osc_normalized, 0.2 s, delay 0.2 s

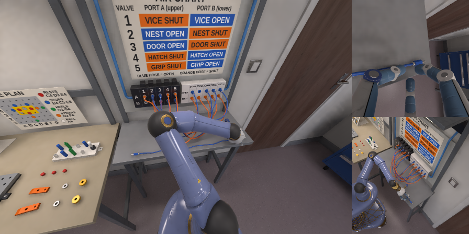R 415 -320 44, 35 -60 -72, -57 -75 35, 21, tips 0 -19 146, 16 9 147, -16 9 147. Base. Head -10 41. Camera 23 137 618, 74 -13 -66, -18 -98 0

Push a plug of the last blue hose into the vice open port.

[0.031, -0.053, -0.061, 0.000, 0.000, 0.000, 0.70, 0.000, 0.000, 0.000, 0.000, 0.000, 0.000, 0.000, 0.000, 0.000, 0.000, 0.000, 0.000, 0.000, 0.000]
